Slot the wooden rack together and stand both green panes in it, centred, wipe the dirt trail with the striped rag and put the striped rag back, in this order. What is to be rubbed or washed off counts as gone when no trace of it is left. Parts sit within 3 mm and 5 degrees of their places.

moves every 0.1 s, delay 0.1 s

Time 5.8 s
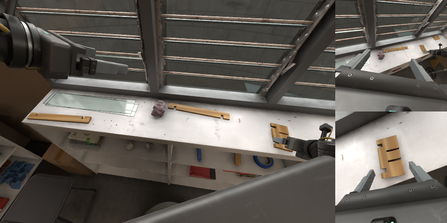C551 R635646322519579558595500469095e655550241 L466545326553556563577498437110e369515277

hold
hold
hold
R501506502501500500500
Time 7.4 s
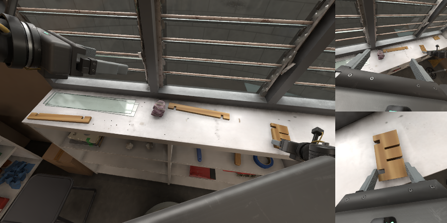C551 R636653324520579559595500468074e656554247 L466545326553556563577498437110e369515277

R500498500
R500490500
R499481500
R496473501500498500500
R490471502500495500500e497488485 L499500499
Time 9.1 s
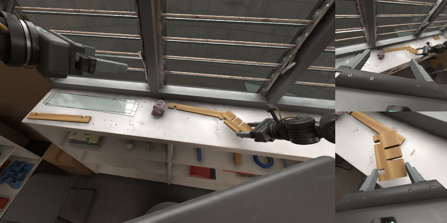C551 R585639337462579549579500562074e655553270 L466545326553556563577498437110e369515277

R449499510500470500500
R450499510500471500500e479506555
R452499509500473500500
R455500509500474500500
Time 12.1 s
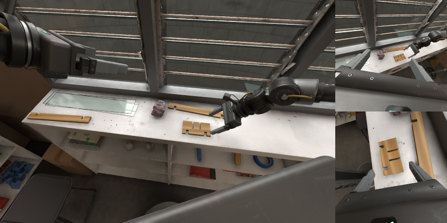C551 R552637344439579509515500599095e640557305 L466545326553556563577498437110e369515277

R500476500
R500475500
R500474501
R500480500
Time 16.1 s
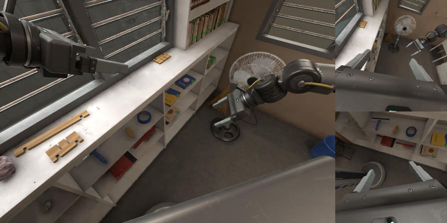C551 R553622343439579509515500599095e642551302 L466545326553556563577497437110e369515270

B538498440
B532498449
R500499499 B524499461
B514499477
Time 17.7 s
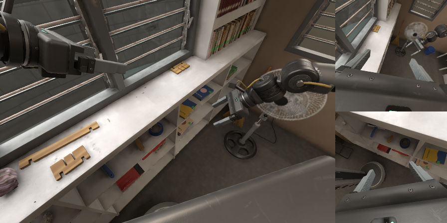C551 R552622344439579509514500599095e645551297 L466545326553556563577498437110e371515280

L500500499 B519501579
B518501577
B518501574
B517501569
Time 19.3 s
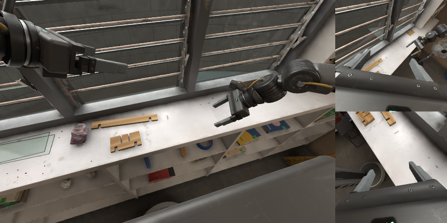C551 R552622344439579509515500599095e643551302 L466545326553556563577498437110e369515277

hold
hold
hold
R492499499502496502496 L490505498500496500500
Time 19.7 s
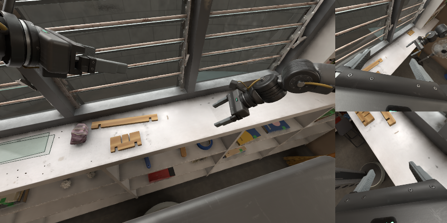C551 R552622344439579509515500599095e643551302 L466545326553556563577498437110e369515277

R482497498505492504488 L478511496499491500495
R469495496509486506500 L461518493494486501500
R460493494512482508481 L448523492490483502491e481497473
R453492492514478510500 L440527492486482502500e478494462
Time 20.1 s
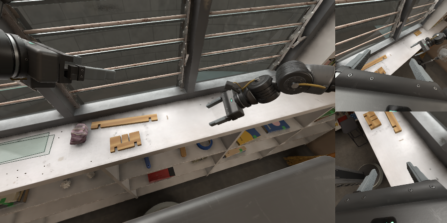C551 R543621343433574507500491600077e641552305 L455550324543560567586495449103e366515273

R452492492515477511491 L439529492484481501497e479498464
R451492492515477511500 L439530492484480500500e481500465
R452492493515477511491 L443528492486481500500e484503470
R451492492515477511500 L453523493489484501500e489502477
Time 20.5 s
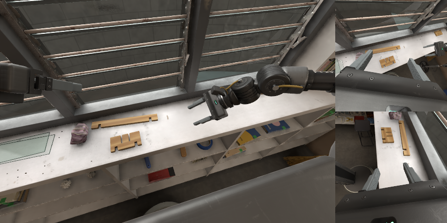C551 R523618340422563497471469591058e633554315 L430562321525574562596488476098e357514258

R452492492515477511492 L465517494492488501497e494499483
R454492492514478510500 L472514495494489501500e494499487
R460493493512480509497 L472514495495489500497e496498486
R469495494510484508500 L461520492495484501500e495497481
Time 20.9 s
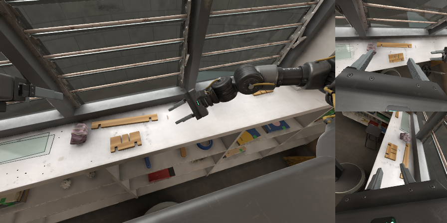C551 R503615336417553483451446569045e620557328 L415570318514581557599487495092e353515250

R479496496507490505500 L450525489495479502497e494497478
R489497497503495503500 L443529486495475503500e495497480
L441530484497473504496e496500485
R501500500500500500500 L441530484499472505500e497501489
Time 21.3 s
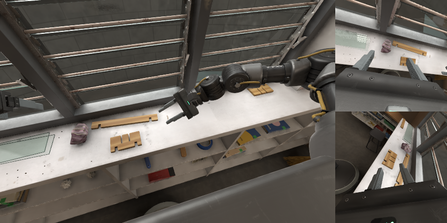C551 R496613335417549475446438557045e612558334 L394581314495585552596489527085e351514241

L441531483501472507497e497505495
L442531483503472508500
L441531481506473508496
L441531480509476508500
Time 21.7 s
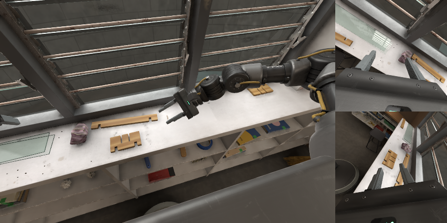C551 R496613335417549476446438557045e612558334 L369594307468582547579496562078e349518238

L443530479511478509497
L443530478511479509500e490530487
L444529478510479508496e491528483
L443529478508478507500e494525488
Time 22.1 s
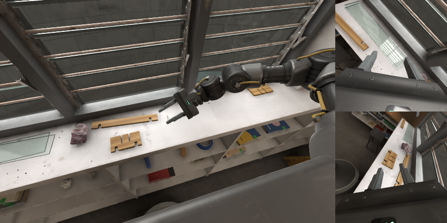C551 R496613335417550476446438557045e612558334 L346606299445571544556493582071e344531233

L443529478505476506496e497518498
L443529479501474504500
L443530479498472503497
L444529480497471503500
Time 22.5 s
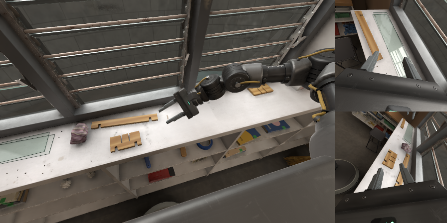C551 R496613335417550476446438557045e612558334 L322618289428565524524491597064e342538231

L447528479496470504500
L453526480495471504500e510512547
L461525484495475504496e511518544
L470530489496482503500e509529531
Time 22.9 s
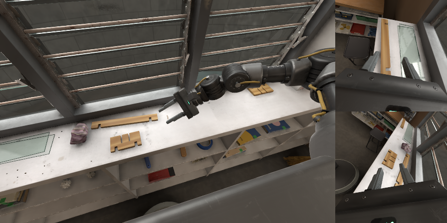C551 R496613335417550476446438557045e612558334 L300630281422561489484498599060e345543246

L480536493498488501500e506536519
L490534496499494500500e504532510
L497527498500498500500
L501516500
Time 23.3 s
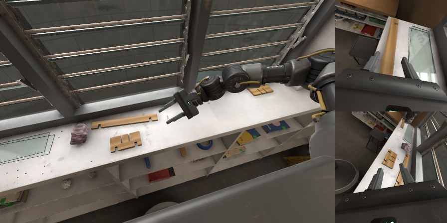C551 R496613335417550476446438557045e612558333 L293644278423559474469501595060e348556255

hold
hold
hold
hold
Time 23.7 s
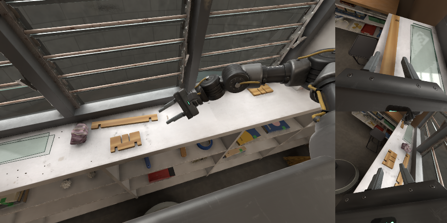C551 R496613335417549476446438557045e612558334 L293646278423559475469500595060e348559256

R505494499501500500500 L497506498e499505497
R513486499502501499500 L495511497501499500500e499511495
R524475500503502497500 L494513495e499513494
R533466499503502497500 L495510496500500500460e499511494
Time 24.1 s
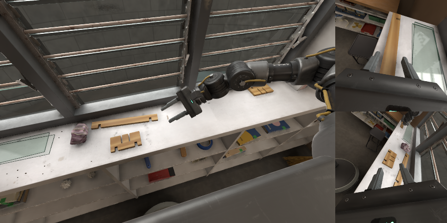C551 R500610335417551477446437556045e615556332 L292649277424559475468500595060e348561255

R536463499504502497500 L497506497500500500460e500508497
R535464499504502496500 L499502498500500500460e500503499
R527472499503501497500 L500500500500500500460e500500500
R518482500502501498500 L500500501500500500460e500500500
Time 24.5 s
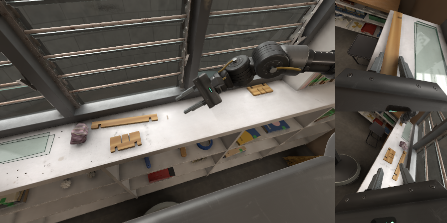C551 R513595335419556483445437555045e627546322 L290651276424559474468500595040e348564254

R508491501 Le500500500
L500499500
R500500500 L501490500
L500478500
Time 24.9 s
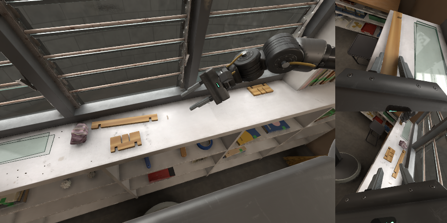C551 R517592335419557485445437554045e631544318 L290651276424559474468500595039e348564254

L500461500501501500500
L501449500
L503444501503504499500
L503447504504506498500e492470469
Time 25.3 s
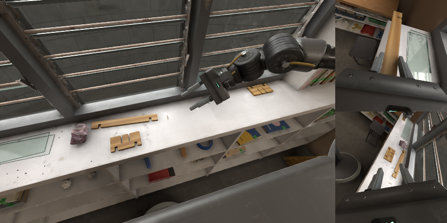C551 R517592335419557484445437554045e631544318 L291634277424560477470499595039e345556248

L504460504504507498500
L506472505504507498500
L511477507505509497500
L519477510506513496500e497490468
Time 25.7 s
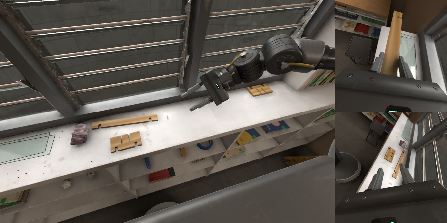C551 R517592335419557484445437554045e630544318 L293619279424564489480493598039e342547235

L534481514507518494500e498493464
L548486516507521493500
L558492517505522492500
L562499516503523492500
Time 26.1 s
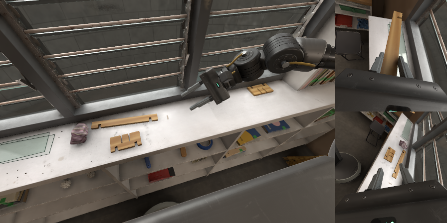C551 R517591335419557484445437554045e630544318 L309611285431570515505484599039e341544221

L564503515503523491500
L566505513503523490500
L568507511503524489500
L568508510504526488500
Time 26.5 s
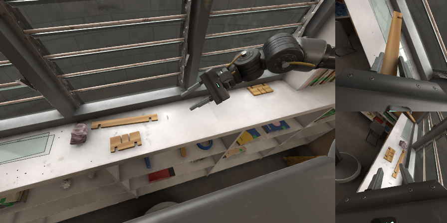C551 R517592335419557484445437554045e631544318 L336612290449577538535478591039e341547214

L565507509505527486500
L562506509506527485500
L560506509506527485500
L559505510507527485500
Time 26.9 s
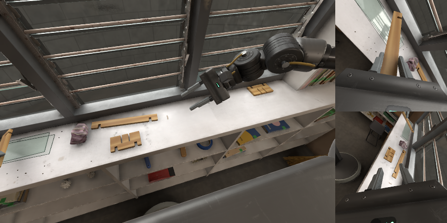C551 R517592335419557484445437554045e630544318 L362615294482580557560463571039e342551204

L560505510508527486500
L560504511509526487500
L561504511509525488500
L558503512509523490500
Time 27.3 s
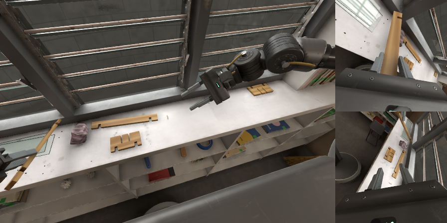C551 R517592335419557484445437554045e630544318 L387617298520574565573445540039e343554199

L545503509507517492500
L533502508505513495500
L530502507505511496500
L535502509506512496500
